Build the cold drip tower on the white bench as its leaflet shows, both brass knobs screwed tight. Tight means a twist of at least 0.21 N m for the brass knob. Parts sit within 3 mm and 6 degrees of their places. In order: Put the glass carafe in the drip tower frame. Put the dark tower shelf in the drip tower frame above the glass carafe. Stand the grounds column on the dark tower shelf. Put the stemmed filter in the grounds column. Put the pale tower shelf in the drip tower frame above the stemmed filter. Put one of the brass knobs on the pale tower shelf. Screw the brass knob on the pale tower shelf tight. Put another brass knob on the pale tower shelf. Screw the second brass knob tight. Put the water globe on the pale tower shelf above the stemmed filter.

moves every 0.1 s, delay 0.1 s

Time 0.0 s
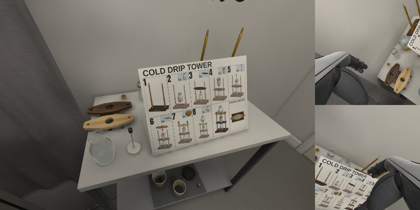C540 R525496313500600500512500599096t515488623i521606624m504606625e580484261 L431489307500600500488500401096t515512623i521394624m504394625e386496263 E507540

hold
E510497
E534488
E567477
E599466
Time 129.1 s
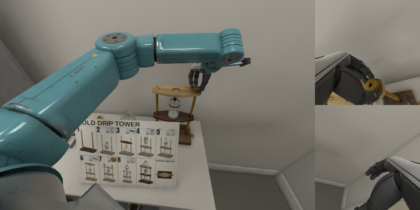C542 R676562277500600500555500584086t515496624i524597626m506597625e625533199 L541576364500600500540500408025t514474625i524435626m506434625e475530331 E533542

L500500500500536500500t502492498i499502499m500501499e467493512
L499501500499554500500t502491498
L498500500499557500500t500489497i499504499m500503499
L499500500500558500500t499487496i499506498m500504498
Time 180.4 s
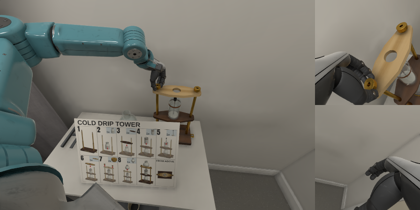C542 R676562277500600500555500584086t515496624i524597626m506597625e625532198 L499577368499600500442500419021t515471624i525436626m506435625e416522327 E533542

L501499499500545499500t501492498
L500499500500545500500i499505499m501504499
Re500499500 L501500500500546500500e512518509
Re500498500 L501500500500548500500t501493499i500504499m500503500e520521513
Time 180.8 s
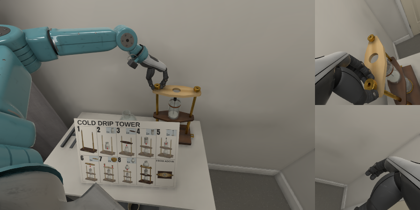C542 R676562277500600500555500584086t515496624i524597626m506597625e625532198 L499576368499600500404499471022t515472624i524436626m506435625e413526326 E533542

Re500504501 L500500499500551500500t500497500i500501500m499501500
L500500499500550500500t499500500i500499500m499499500
L501500499500516500500t499501500i500499500m500498500
L500500499500474501500t499501500i500498500m500497500
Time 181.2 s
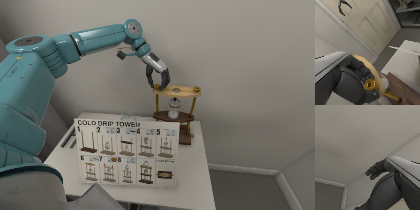C542 R676562277500600500555500584086t515496624i524597626m506597625e625533199 L499577368501600500407500536024t516474625i524435626m506435626e424532332 E533542

L499500499500453501500t499501499i500497500m500497500
L499500499500451500500t500502499i500496500m500497499
L500500500500452500500t500502500i500495500
Re500501500 L501500500500453499500t500501500i500497500e488490493
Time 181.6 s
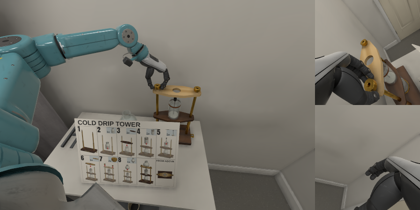C542 R676562277500600500555500584086t515496624i524597626m506597625e625533199 L499577368499600500403499474029t515476624i524432626m506432625e415531328 E533542

L501500499500454499500
L500500499500453500500i500501499
L500500500500451500500
L501500501501448500500e527486510
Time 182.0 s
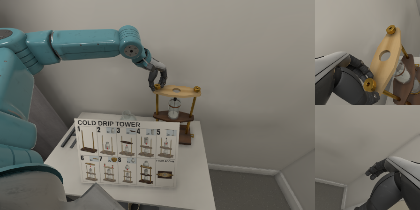C542 R676562277500600500555500584086t515496624i524597626m506597625e625534199 L499577367499600499441499419031t514476624i524430626m506431625e414527327 E533542

L500500501501445500500
L500499501500443500500
L500500500500442501500e553490512
L500501500500442501500
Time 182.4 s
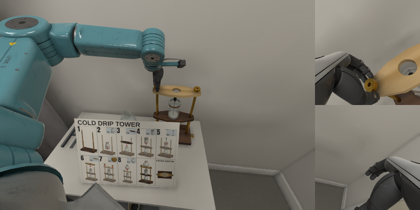C542 R676562277500600500555500584086t515496624i524597626m506597625e625534199 L499576368501600500526500403031t515476624i524431625m506431625e433521333 E533542

L500501499500442501500t501499500e554490504
L500501499499442501500t501495500i500504500m501504500e553481497
L500499499499443501500e552483494
L501498500500459501500t500496500i500504500
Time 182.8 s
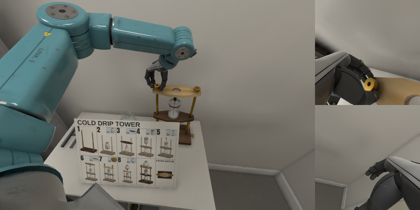C542 R676562277500600500555500584086t515496624i524597626m506597625e625533199 L499577368501600500584499445027t515474624i524433625m506432625e449517333 E533542

L501499500500482501500t500499500i500499500m500499500
L500500499500496500500t500495498i499502499m499502499
L500500499t501489497i499505499m499505498
Lt501487496i499506498
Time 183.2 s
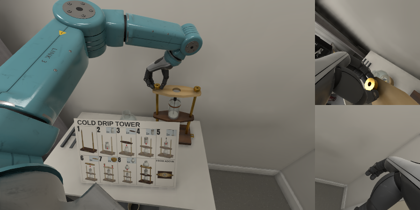C542 R676562277500600500555500584086t515496624i524597626m506597625e625533199 L499576367500600500595500470023t515472624i524434625m506434625e458516332 E533542

L500500500500507500500i499507499m500505499
L499500501500528500500t501488497i499507498e481491499
L499500501500547500500
L499500500500556500500m500505498
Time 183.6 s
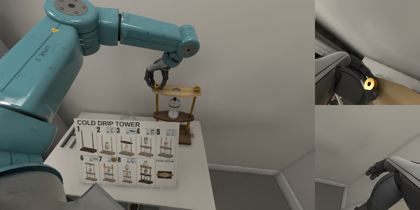C542 R676562277500600500555500584086t515496624i524597626m506597625e625534199 L499576368500600500584500446021t515471624i523434625m506435625e455515332 E533542

L500500500500557500500e450497496
L500500500499557500500
L500500500499557499500
L501500500500557499500e448514490
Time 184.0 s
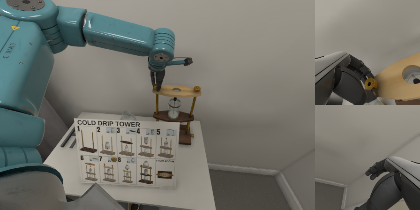C542 R676562277500600500555500584086t515496624i524597626m506597625e625533199 L499576368499600500517500401021t515471624i523435625m506435624e435513331 E533542

L501500500500556500500
L501500499500552500500
L501500500500549499500
L501500500500546499500
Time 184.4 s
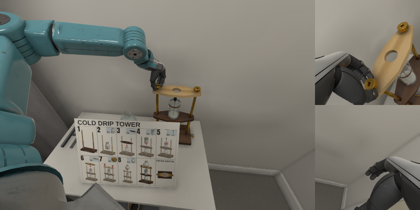C542 R676562277500600500555500584086t515496624i524597626m506597625e625534199 L499577368499600500443500418021t514470624i523435625m506435624e417520327 E533542

L501500499500544500500
L501500499500543500500
Re500500500 L502500500500545500500e510518508
L501500499500547500500t501489497i500505499e518523512
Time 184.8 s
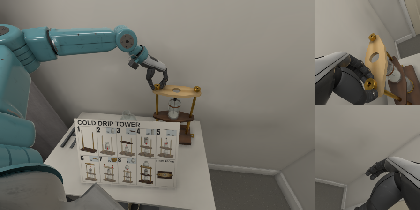C542 R676562277500600500555500584086t515496624i524597626m506597625e625534199 L499577368500600500405500468021t514471624i523435625m506435624e413525326 E533542

L501500499500551500500t500495499i500502500m500502500
L501500499500554500500t499500500i500499500m500499500
L501500498499525500500t500501500m500498500
L501500498499481501500t500501500i500498500m500498500
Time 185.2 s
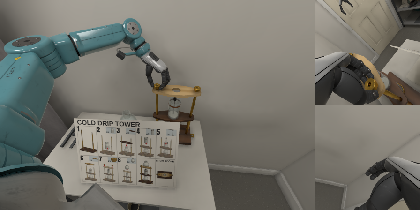C542 R676562277500600500555500584086t515496624i524597626m506597625e625533199 L499576368501600500407501536024t515473624i524434625m506435625e423532332 E533542

L500500499500455501500t500500499i500498500m500498500e467492486
L499500499500450500500i500499500
L500500499500452500500m500499500
L501501499500453500500
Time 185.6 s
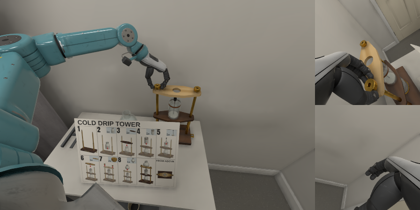C542 R676562277500600500555500584086t515496624i524597626m506597625e625533199 L499576368500600500403500477026t514474624i524433625m506433624e415530328 E533542

L501500500500454500500
L500499500500453500500
L500499500500451500500e513489505
L500500500500448500500t500501500i500499500m500499500
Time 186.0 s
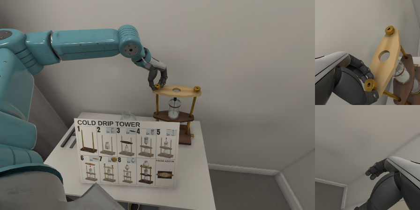C542 R676562277500600500555500584086t515496624i524597626m506597625e625533199 L499576367499600499438499422026t514474623i524433625m506432625e413528327 E533542

L500500501501445500500
L500500500501444500500e545486513
L500500500500443500500
L500500500500442501500t501501501m500499501e554489509
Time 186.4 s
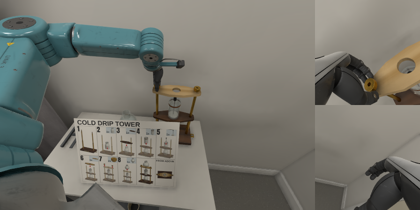C542 R676562277500600500555500584086t515496624i524597626m506597625e625533199 L499576368501600500511500401028t514475623i524432625m506432625e426522331 E533542

L500501500499442501500i500499501e554493506
L501501499499443501500t501497501i500503501m501504501e554484499
L500501499499443501500t500495500i500504500e553481494
L501498500500467501500t500495500i500505500m500505500
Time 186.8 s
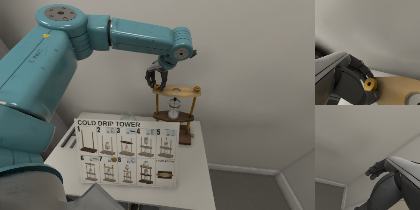C542 R676562277500600500555500584086t515496624i524597626m506597625e625533199 L499577368501600500581499441027t515474624i524433626m506433626e448518334 E533542

L500499500500511501500t500497499i500503499m500501499
L499500500500544500500t501492498i499505499m499504498e466491498
L499500499500556500500t501488497i499507498m500506497
L500500499500558500500t501487496
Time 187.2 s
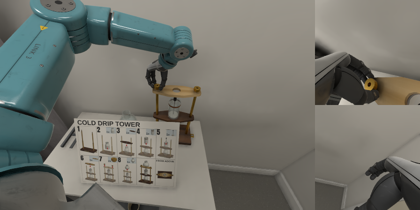C542 R676562277500600500555500584086t515496624i524597626m506597625e625533199 L499576368500600500567500426022t516472624i524435626m506435625e449513332 E533542

L500499500500558500500i499507498
L500499500500557499500t500488497
L501499500500557499500
L501499500500555499500
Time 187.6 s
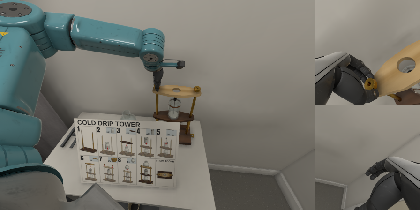C542 R676562277500600500555500584086t515496624i524597626m506597625e625533199 L499577368500600500491500400021t516471624i524435625m506435625e428516330 E533542

L500499499500551500500e469514490
L500499499500548500500
L501499500500546499500t500490497i499506498
L501499500500545499500
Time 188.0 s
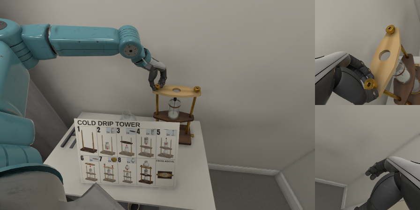C542 R676562277500600500555500584086t515496624i524597626m506597625e625533199 L499577367499600500426499432021t515471624i524435625m506435625e414523326 E533542

L501499500500545500500
Re500499500 L501499500500547500500e513518510
L501499499500549500500t501492498i500504499m500503499
L500499499500552500500t500497500i500501500m500501500
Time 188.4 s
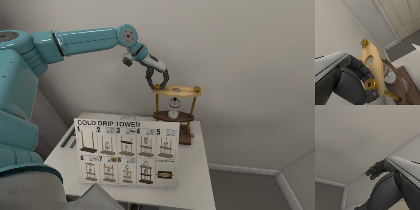C542 R676562277500600500555500584086t515496624i524597626m506597625e625533199 L499577368500600500400500492021t515472624i524436625m506435625e415528328 E533542

L501499499500545500500t500501500i500499500m500499500
L501499499500507500500i500498500m500498500
L500500499500468501500t499501500m500497500
L499500498500451500500t499501499i500497500m500497500
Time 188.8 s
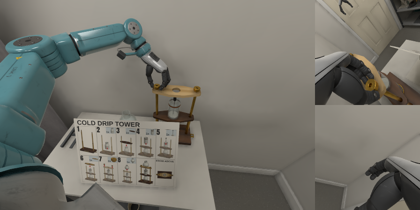C542 R676562277500600500555500584086t515496624i524597626m506597625e625533199 L499576368500600500403500523026t515475625i524434625m506434625e424532332 E533542

L499500499500451500500
L500500500500453500500t500501500
L501500500500454500500i500499500m500499500e491491493
L500500499500454499500i500499500
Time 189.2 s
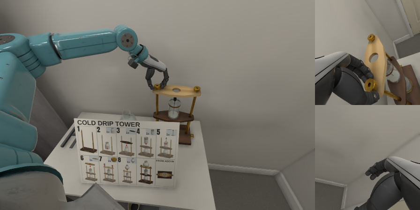C542 R676562277500600500555500584086t515496624i524597626m506597625e625533199 L499576368499600500411499455029t515476624i524432625m506432625e413530327 E533542

L500500499500452499500
L501500500500450500500m500499500e518488507
L501500501500447500500
L500499501501444500500
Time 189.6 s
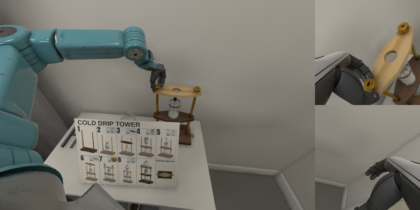C542 R676562277500600500555500584086t515496624i524597626m506597625e625533199 L499576367500600499460499408030t515476624i524431625m506431625e416526328 E533542

L500499500501443501500e549486513
L500500500500443501500
L500500500500443501500e555492508
L500501500499442501500t501498500i500501500m500502500e555489503
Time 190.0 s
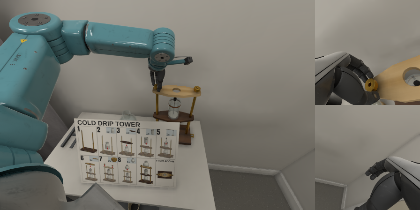C542 R676562277500600500555500584086t515496624i524597626m506597625e625533199 L499576368501600500549500413030t515476624i524431625m506430625e439520334 E533542

L501501499499442501500t501495500i500504500m500504500e555480496
L501499499500445501500m500504500e549486494
L500498499501464501500t500496500i500504500m500505500
L500500500500485500500t500497499i500501500m500501500
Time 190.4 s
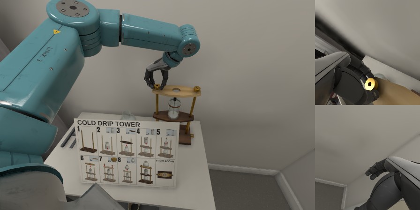C542 R676562277500600500555500584086t515496624i524597626m506597625e625533199 L499576368500600500593500464024t515472625i524433625m506434625e455515333 E533542

Lt501492498i499503499m500503499
Lt502488497i499504499m500504498
Lt502491498i499503499m500503499
L500500500500511500500t502490498i499505499m500504499e494494499
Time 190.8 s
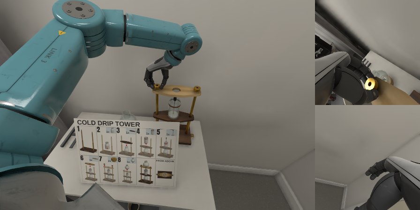C542 R676562277500600500555500584086t515496624i524597626m506597625e625533199 L499576367500600500595500469022t515471624i524434625m507435625e458516332 E533542

L499500500500532500500
L499500500500549500500
L500500501500556500500e454495498
L500500501500557500500t500490497i499506498
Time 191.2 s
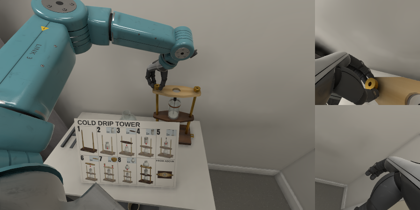C542 R676562277500600500555500584086t515496624i524597626m506597625e625533199 L499576368500600500568500427021t516471624i524434625m506435625e450514332 E533542

L500500500500557500500t500489497m500504498e447505494
L501500500499557499500
L501500500499557499500e449513489
L501500500500555500500t501488497m500505498
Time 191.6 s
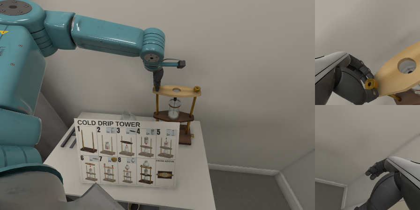C542 R676562277500600500555500584086t515496624i524597626m506597625e625533199 L499576367500600499492499400021t515471624i523434625m506435625e428515330 E533542

L501500499500552500500t501487496m500506498
L501500500500549499500i500507498
L501500500500546499500
L501499499500543499500
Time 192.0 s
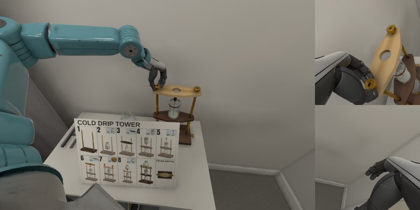C542 R676562277500600500555500584086t515496624i524597626m506597625e625533199 L499577368500600500427500431021t515471624i524435625m507435625e414522326 E533542

L502500499500543500500t502486496i499506499
Re500499500 L502500499500545500500e512519510
L501499499500548500500t502489497i499504499m500505498e520524513
L501500499500552500500t500495499i500502499m500501499
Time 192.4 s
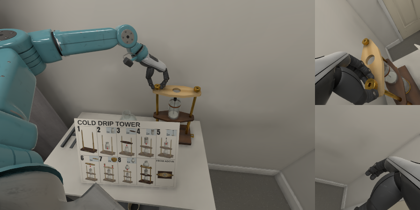C542 R676562277500600500555500584086t515496624i524597626m506597625e625533199 L499576368500600500401500487021t515471624i524435625m507435625e415528327 E533542

L501500498500551500500t499500500i500500499m500499500
L501500498500516500500t497501500i500499500m500498501
L501500499500474501500t497501499i500497500m500497500e480496492
L500500499500453501500t497501499i500496500m500497500
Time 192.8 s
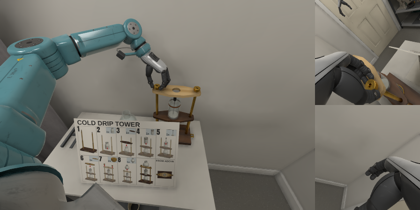C542 R676562277500600500555500584086t515496624i524597626m506597625e625533199 L499576368501600500404500527025t517474625i524434625m506434625e424533332 E533542

L500500499500451500500i500499500
L500500500500452500500e480491490
L500500500500453500500t500501500
L500500499500454499500i500499500m500499500
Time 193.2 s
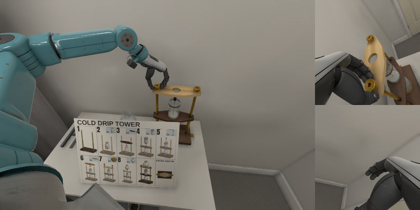C542 R676562277500600500555500584086t515496624i524597626m506597625e625533199 L499576368499600500409499458028t515475624i524433625m506432625e413530327 E533542

L500500500500453499500
L501500501500451500500i500498501e518488507
L501500501500448500500
L500499501500445500500
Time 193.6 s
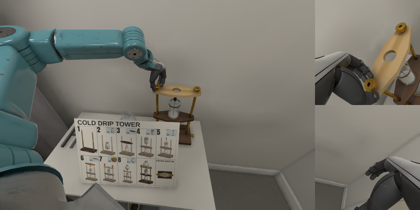C542 R676562277500600500555500584086t515496624i524597626m506597625e625533199 L499577367500600500456500410030t515475624i524431625m506431625e416526328 E533542

L500500500500443500500e548486513
L500500500500442501500
L500500500500442501500
L500501499500442501500i500502500e554490504
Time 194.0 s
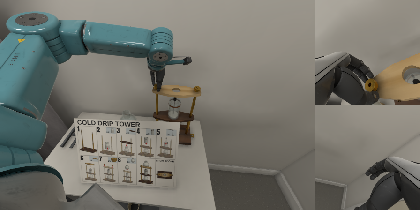C542 R676562277500600500555500584086t515496624i524597626m506597625e625533199 L499576368501600500536500407030t515475624i524430626m506431625e433521333 E533542

L500501499499443501500t500496501i500506500m500504501e554480497
L501499500500444501500e552483494
L501499500500473501500m500504500
L500499500500515500500t501497499i499503499m500501499e492492498
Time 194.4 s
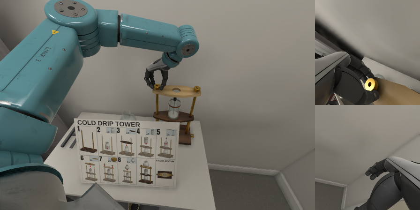C542 R676562277500600500555500584086t515496624i524597626m506597625e625533199 L499576368500600500591500459024t515473625i524434626m506434626e454516333 E533542

L499500499500541500500t501493498i499505498m500503498
L500500499500548500500t501490497i499506498m500504498
L500500500500549500500t500489497
L500500500500550500500t499488496i499508498m500504499
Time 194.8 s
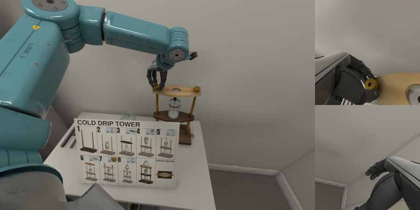C542 R676562277500600500555500584086t515496624i524597626m506597625e625533199 L499576368500600500556500417021t517471624i524435625m506435624e446513332 E533542

L500499499500549499500t497488496
L500499500499549499500t495488497i499508498m500505499
L500500500500549500500e457512490
L500500500500549500500t495490497
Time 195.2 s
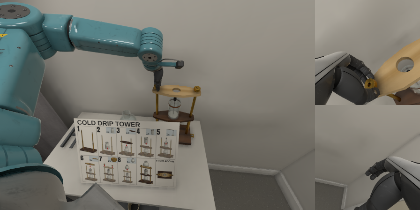C542 R676562277500600500555500584086t515496624i524597626m506597625e625533199 L500576367500600500479500402019t519470624i524437625m506435625e423518329 E533542

L498500500500549500500t497496499i500502500m500502499
L498500500499548499500t499501500i500498501m500500499
Lt499502500i500496500m500499499
L499500501500498499500t499503500i500497500m500499500
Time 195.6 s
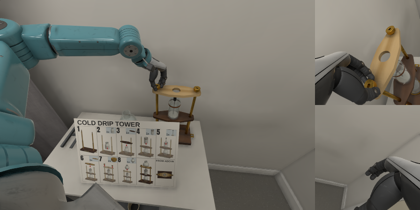C542 R676562277500600500555500584086t515496624i524597626m506597625e625533199 L499576367500600500429500430021t521470624i524436626m506433625e414523326 E533542

L500500501500485500500t499503500i500497500m500498500
L500500501500490500500e503493500
Li500498500m500499500
L500500500t498501500i500498500
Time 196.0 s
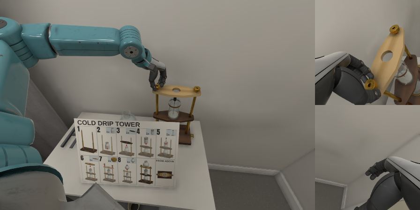C542 R676562277500600500555500584086t515496624i524597626m506597625e625533199 L499576368500600500438500422027t520474624i524432626m506431625e414522326 E533542

Lt497501500
Lt497502500m500499500
Lt497501500i500502499m501500500
L499500500t498496500i500506499m500504500
L498500501i500506500m500505500
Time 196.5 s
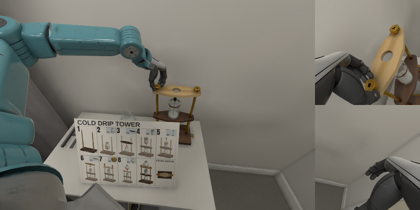C542 R676562277500600500555500584086t515496624i524597626m506597625e625533199 L499576368500600500438500422029t517475624i524431626m506431625e414522326 E533542

Lt499491500
Lt500502500i499499500m500505500
L499501500t500494499i499504499m500503499
Lt501483495i498510497m500508497
Lt502472490i498515495m499512494
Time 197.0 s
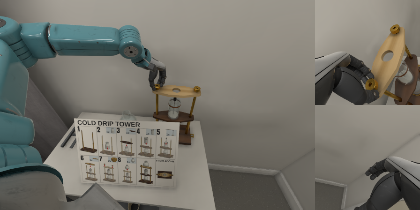C542 R676562277500600500555500584086t515496624i524597626m506597625e625533199 L499576368500600500438500422022t516472624i524435626m506435625e414522326 E533542

Lt503472489i498515495m499512494
Lt503472489i498516495m499514494
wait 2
Lt502476491i497515495m500511496
Lt501481494i497512497m500509497
L500500500500502500500
L500500500500507500500i497512496
L500500501500513500500
